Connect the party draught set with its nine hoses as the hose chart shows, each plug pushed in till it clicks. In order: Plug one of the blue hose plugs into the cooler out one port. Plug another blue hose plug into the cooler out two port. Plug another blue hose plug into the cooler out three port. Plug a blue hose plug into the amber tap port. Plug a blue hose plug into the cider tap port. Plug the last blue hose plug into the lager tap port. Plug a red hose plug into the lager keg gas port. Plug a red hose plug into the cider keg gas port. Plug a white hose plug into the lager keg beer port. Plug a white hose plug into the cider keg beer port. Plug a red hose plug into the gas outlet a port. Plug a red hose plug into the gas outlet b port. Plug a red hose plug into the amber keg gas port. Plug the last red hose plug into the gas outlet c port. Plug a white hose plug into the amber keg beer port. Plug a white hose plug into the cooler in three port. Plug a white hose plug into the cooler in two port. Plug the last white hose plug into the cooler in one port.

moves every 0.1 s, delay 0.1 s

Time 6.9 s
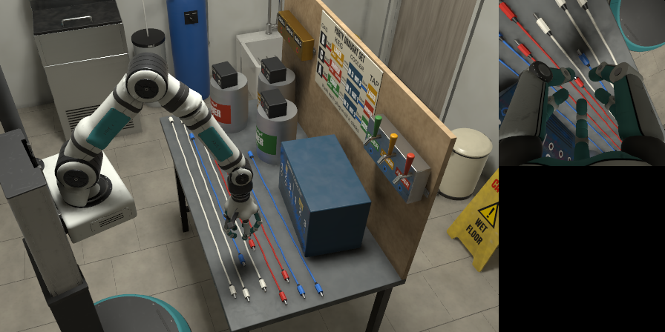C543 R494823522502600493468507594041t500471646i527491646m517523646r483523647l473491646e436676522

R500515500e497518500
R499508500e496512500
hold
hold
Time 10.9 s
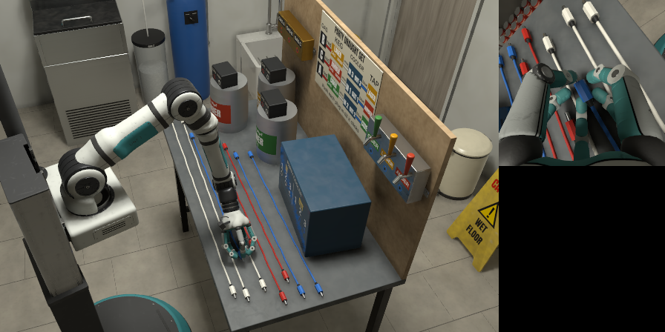C543 R493853524523568431479573565032t500475646i523492646m514519646r486519646l477492646e451714553

R499499500496500499500
hold
hold
hold
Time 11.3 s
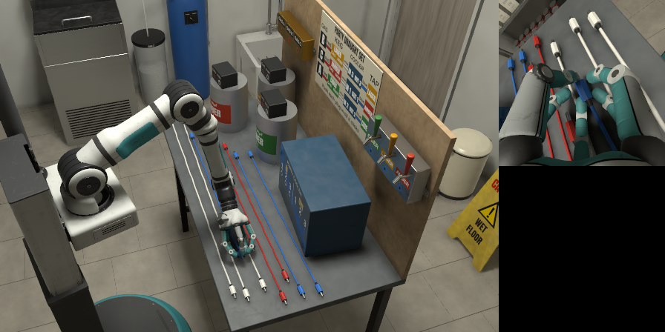C543 R493853524525561425481579558032t500475646i523492646m514519646r486519646l477492646e451717557

R500499499t500503499i496501499m497496498r503497499l504501499
R500498499t500513495i484506492m489485491r511486492l516506492
R499497499t500522488i471510481m481475480r519475480l529510481
R499497499t500522486i471510478m481475477r519475477l529510478
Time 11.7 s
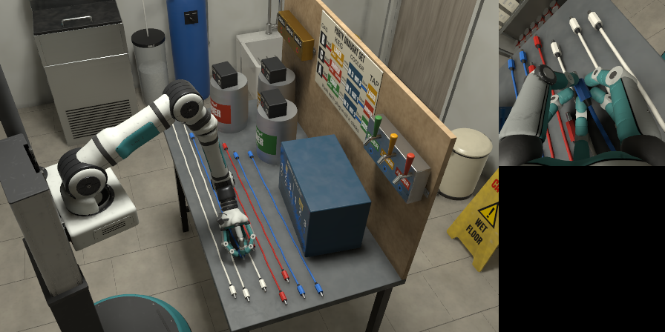C543 R493853524525561425481579558019t500482644i515495642m511512643r489513643l485495642e451717557

R500495499t500515490i480506485m485483484r515482483l520507485
R500492499500499500500t500512492i484505489m487486488r513486487l517506488
R499485499498494502500t500512493
R500478500495487503500
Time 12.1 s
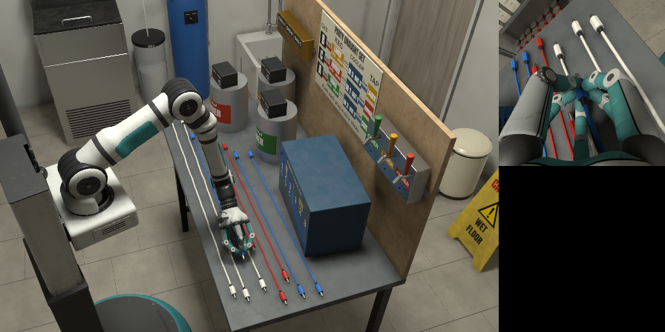C543 R493850524526561425480580557014t500484642i513496641m510510642r490511642l486495641e451715556

R501478504494483503500i483505489m486487488
R504481508493481503500
R507485510492480503500
R508489512492480504500
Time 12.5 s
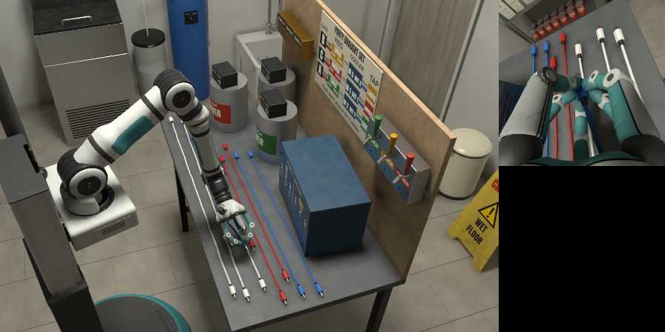C543 R495841527542555428462583541014t500484643i513496641m510510642r490511642l487495641e446709557

R509491513493480503500
R509493513493480503500
R510495514492481503500
R510496514492481503500t500512492i482505487r514486488l518506487
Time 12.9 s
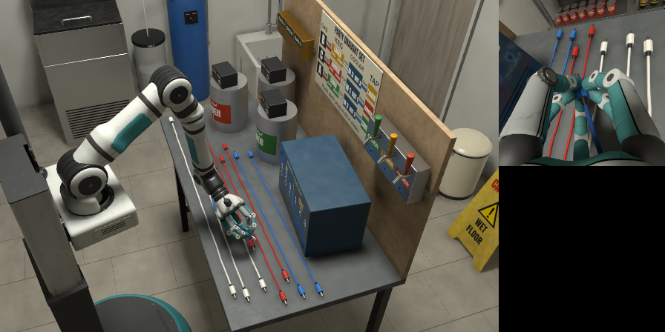C543 R500837533560550438449584518014t500484643i513496641m510510642r490511642l487495641e444707559

R510496514492480502500
R511497514492480502500t500515490i479506484m484485485r516483485l521507484
R511498514492480502500t500518488i476507481m482482482r518480481l525508480
R512497514492480501500t500515490i479506484m484485485r516483484l522507484
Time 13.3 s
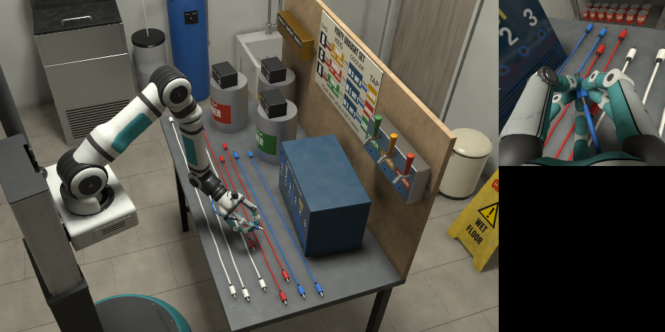C543 R505836541575546452444582491014t500484642i513496641m510510642r490511642l487495641e443707560

R514497515492480501500t500517488i476507481m482482482r518481481l525508480
R515497516492480500500t500520485i473508477m480479478r520478477l528509476
R517497516492480499500
R520497516493480499500t500519486m480480479
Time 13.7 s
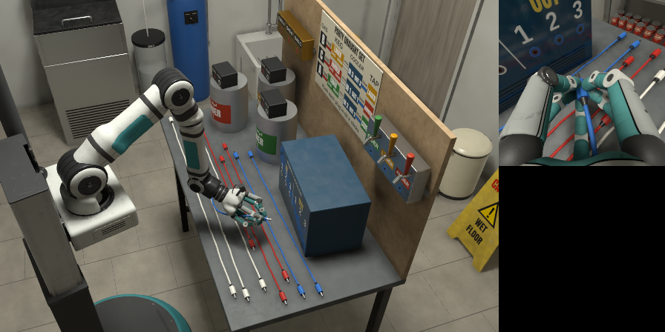C543 R512835548586541471450579464013t500485642i513496641m510510641r490511642l487495641e445708559

R524498515493480497500
R526498513493481496500t500521485i472509477m480476475r520475474l528509477
R525499509495486496500
R522498505497491497500
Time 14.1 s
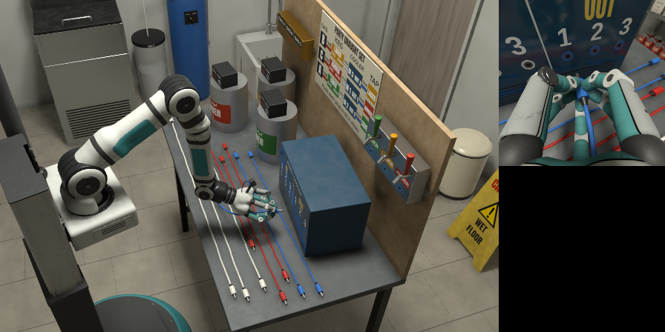C543 R523834556593536491466575443013t500485642i513496641m509510641r490511642l487495641e450711554

R513499502t500519487i475508480m482478478r519477477l526509479
Rt500516489i478507483m484480482r517480481l523508483
Rt500513493i482506488m486484487r515483486l519507488
Rt500513492
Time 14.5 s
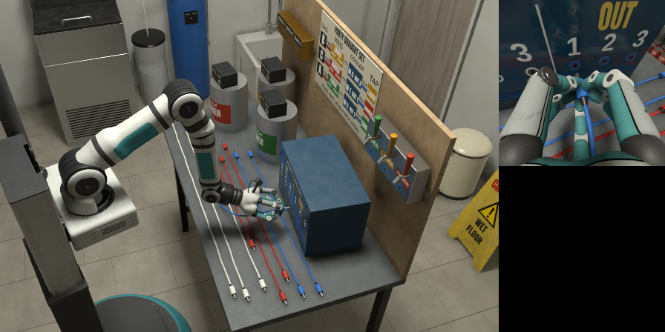C543 R528834557594534496471575440013t500485642i513496641m510510642r490511642l487495641e452713551

R501499499500499499500t500514492m486484486r515483485l519507487
R506499499499498498500
R511499500497497498500t500515491i481506487m485483485r515482484l520507486
R510499500
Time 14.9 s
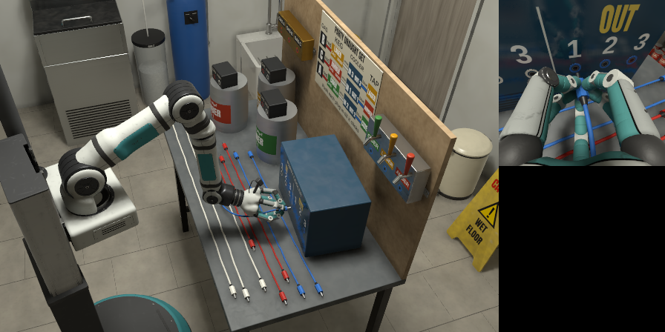C543 R530834557595532497473574439014t500485643i513496641m510510642r490511643l486495642e453714551

R507500501499499500500
R506500501
R507499501
R509498501
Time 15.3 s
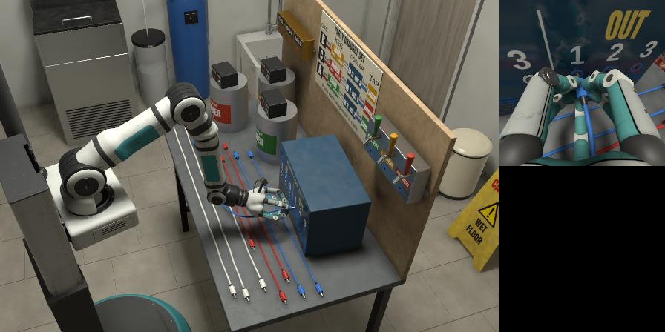C543 R533834558595532498474573437013t500485643i513496641m510510642r490511643l486495642e454715550

R511499501t500518488i477507483m483480481r518479480l524508482
R514499502t500520486i474508479m481477477r520476476l527509478
R515499502t500523484i471509476m479474474r521474473l530510475
R514499501
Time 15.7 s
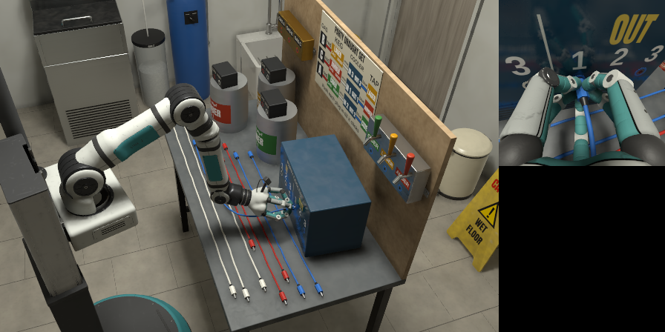C543 R536834559595532498474573437013t500485642i513497641m509510642r490511643l487496641e454716550

hold
R505499500
R502499499
R499499498
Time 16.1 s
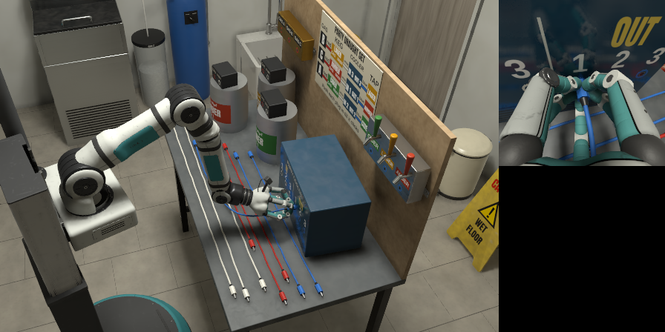C543 R537834559595532498474573437013t500486642i512497641m509510642r490511643l487496641e454716550

R498499498
R498499498
hold
Rt500518488i476507482m483479480r518478479l525508481
Ri477507483m483480481r518479480l524508482
Ri476508482m482479480r519478479l525509481
R499499499t500512492i484505488m487486487r514485486l518506488
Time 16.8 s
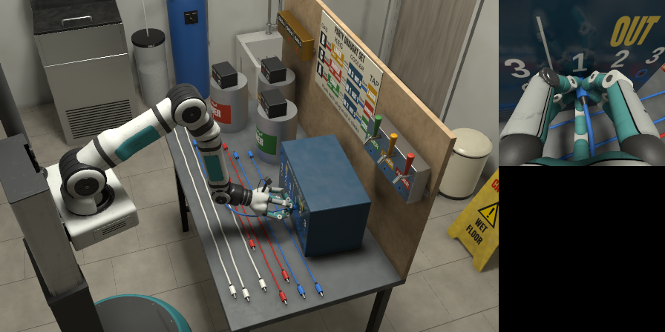C543 R537834559595532498475573437013t500485643i512496642m509510643r490511643l486495642e454716550

R500499499t500498500i501500500m498501499r503500498l501500499
R498499499t500487503i513495504m507512503r494511503l488496504
R496499498t500486504i516495505m508514504r493513504l485496505
R493499497t500487503i516495505m508515504r492514504l484496504
R489498497t500495501i507498502m504506502r494511503l493498502
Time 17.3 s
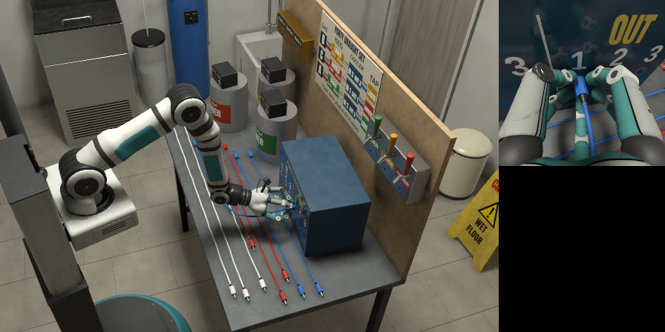C543 R536834558595532498474573437036t500473646i524492645m515520645r485520646l476492646e454716550

R485498497t500499500
R481496498t500501500i499500500l501500500
R476490500
R471483500499501500500r500500499l501500500
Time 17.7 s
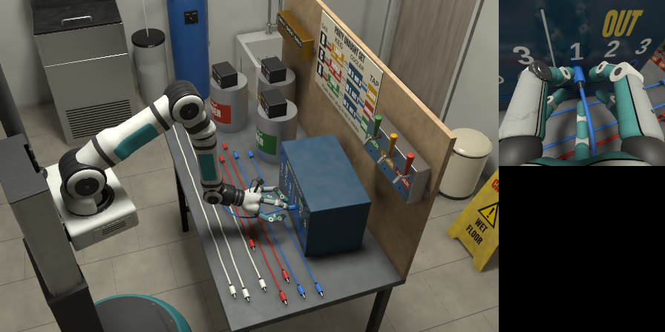C543 R529833558595532498474573437047t500470647i528491647m518524647r480528648l471491647e453714550

R466478492496506502500r501498499
R463476482493511504500
R467479472491515505500r502497500
R475482467491519506500
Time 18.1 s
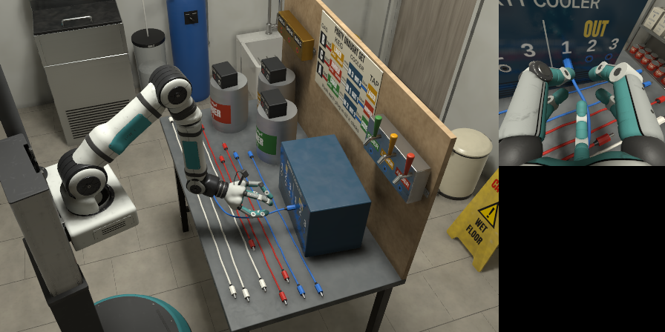C543 R514824552593535485464567435045t500471647i528491647m518524647r480527647l472491647e444703554

R484487466493521506500r502497500
R491491466496522505500
R499494468498523505500
R504497470501524505500
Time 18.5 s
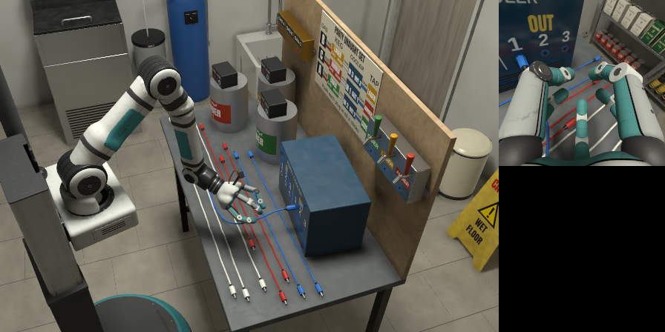C543 R507819537580540456440558445043t500471647i528491647m518524647r483524647l472491647e438695553

R508500472503523504500
R512502474505522503500
R514502477507522503500
R515502478508522502500
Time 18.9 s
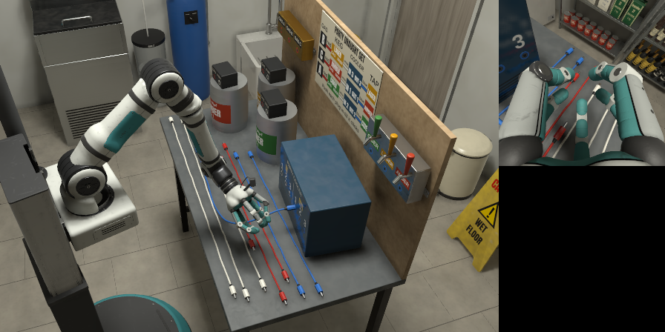C543 R510820525559547434422556471043t500471647i528491647m518524647r483524647l472491647e440695549

R515503479509521502500
R516504480510520502500
R517504481512519501500
R517504481513518501500
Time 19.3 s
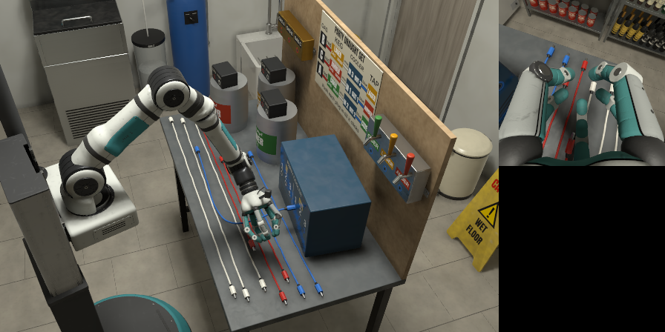C543 R516822516535559427417556505043t500471647i528491647m518524647r483524647l472491647e445697543

R517504481513518500500
R517505482514518500500
R518505482515517500500
R518506482515516499500
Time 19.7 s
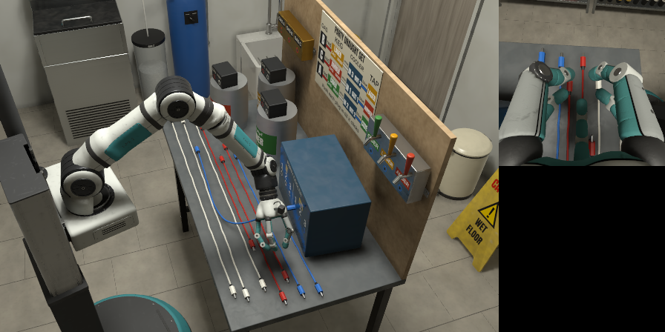C543 R524825508515574434423550539043t500471647i528491647m518524647r483524647l472491647e450700535

R518507481516515498500
R518507480516515497500
R518508480517515497500
R518510480517515497500
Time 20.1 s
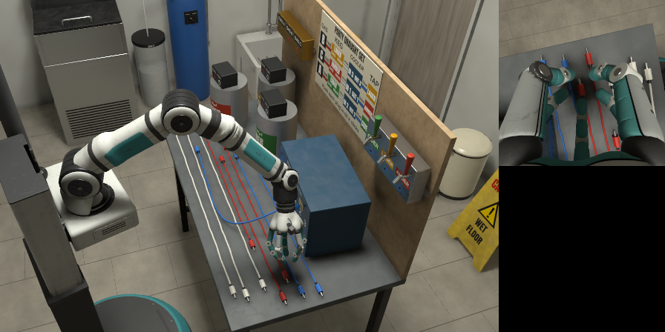C543 R532829501504587451437540567043t500471647i528491647m518524647r483524647l472491647e454704525

R519513479517514496500
R518516480517514495500
R516522482517513495500
R513526485517512495500
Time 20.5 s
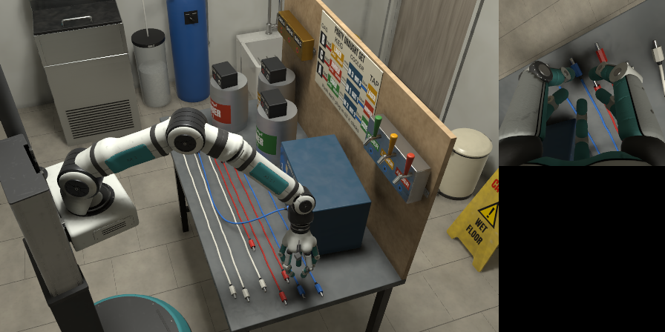C543 R540836493501597475456523587043t500471647i528491647m518524647r483524647l472491647e459711514

R506526491514509497500
R501522496510506498500
R499513500506503499500
hold
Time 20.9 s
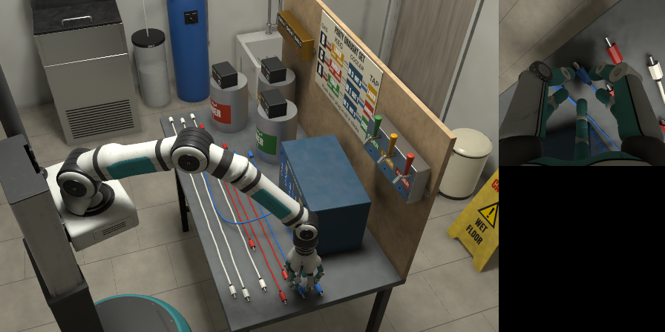C543 R543847489502600493468507594043t500471647i528491647m518524647r483524647l472491647e462720506

hold
hold
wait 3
R498499501
hold
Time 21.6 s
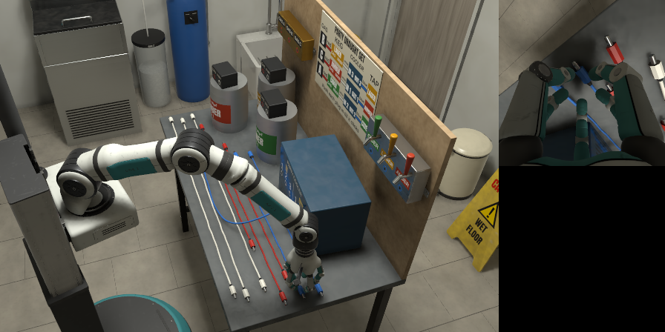C543 R543847490503600494468506595043t500471647i528491647m518524647r483524647l472491647e462721505

hold
R499498500
hold
R499505500500501500500
R499516499499501500500
R499521499499501500500
